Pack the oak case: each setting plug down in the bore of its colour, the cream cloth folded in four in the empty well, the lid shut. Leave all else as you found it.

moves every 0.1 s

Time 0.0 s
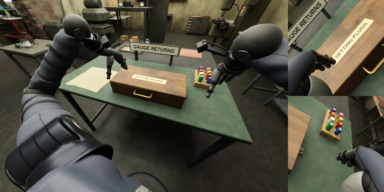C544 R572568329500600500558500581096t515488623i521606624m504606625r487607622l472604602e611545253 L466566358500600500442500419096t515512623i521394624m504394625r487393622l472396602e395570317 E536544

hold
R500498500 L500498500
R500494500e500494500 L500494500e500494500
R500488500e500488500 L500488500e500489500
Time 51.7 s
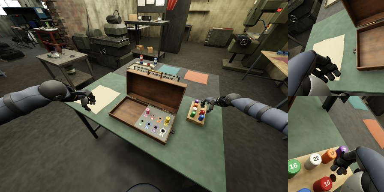C542 R617644369499600500491500600039t515520624i524574626m507574625r490540566l479539559e629571270 L425605340500600500500500400034t515478624i521428625m504429625r487427622l472426609e366560259 E500542

R499500499500500499500
hold
hold
R500509500
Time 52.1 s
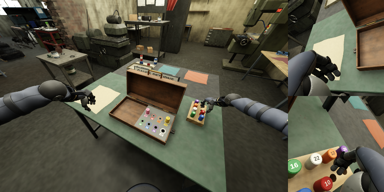C542 R617644369500600500491500600039t515520624i524574626m507574625r490540566l479539559e629571270 L425605340500600500500500400034t515478624i521428625m504429625r487427622l472426609e366560260 E500542

R500519500
R500522500
R500519500
R500511500
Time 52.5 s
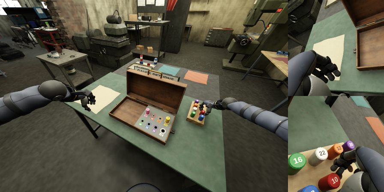C542 R617653369500600500491500600039t515520624i524574626m507574625r490540566l479539559e628574272 L425605340500600500500500400034t515478624i521428625m504429625r487427622l472426609e366560260 E500542

L500500500
hold
Rt500504500i500495500m500496500
Rt500505500i500494500m500495500
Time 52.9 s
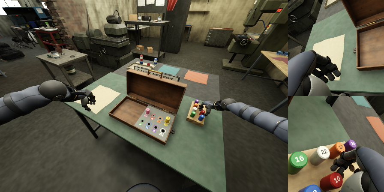C542 R617654369500600500491500600038t515520624i524573626m507573625r490540566l479539559e627575272 L425605340500600500500500400034t515478624i521428625m504429625r487427622l472426609e366560260 E500542

Ri500494500m500495500
Rt500504500i500494500m500495500
Rt500503500i500494500m500495500
Rt500504500i500494500m500495500
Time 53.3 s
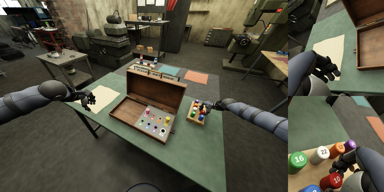C542 R617654369500600500491500600026t515525624i524566626m507566625r490540566l479539559e627575272 L425605340500600500500500400034t515478624i521428625m504429625r487427622l472426609e366560260 E500542

Rt500499500i499499499m500495500
Rm500498500
Rt501509498i499494498m500498499
Rt501518496i499490498m499496498r500500497l500500497
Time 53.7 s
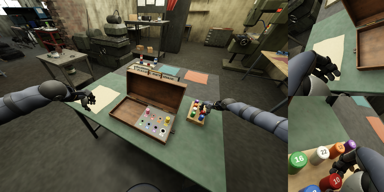C542 R617654369500600500491500600025t515524624i524564625m507563625r490540566l479539559e627575272 L425605340500600500500500400034t515478624i521428625m504429625r487427622l472426609e366560260 E500542

R500497500m499495497l501500497
R500482500r500500497e504489497
R499465499t502514497r500500497l501501498
R495453496t502515496i498490497m500494498l500501498
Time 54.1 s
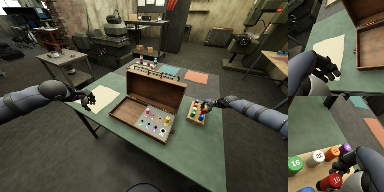C542 R617646369500600500491500600023t514526624i524564626m506563625r490540562l479540556e629571270 L425605340500600500500500400034t515478624i521428625m504429625r487427622l472426609e366560259 E500542

R489452491t502517495i498489497m500493498r500500497l500500498
R477464481t502519494m500492497r500500497l500500498
R466480471t502520494i498488496l500501498
R460491467r500501498l500501498
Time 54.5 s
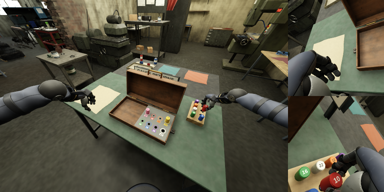C542 R607630361500600500491500600022t514527624i524564626m506563625r490540559l479540553e634565262 L425604340500600500500500400034t515478624i521428625m504429625r487427622l472426609e366560260 E500542

R458497467l500501498
R455500470
R453501475r499501499l500501499
R450500484e495501514
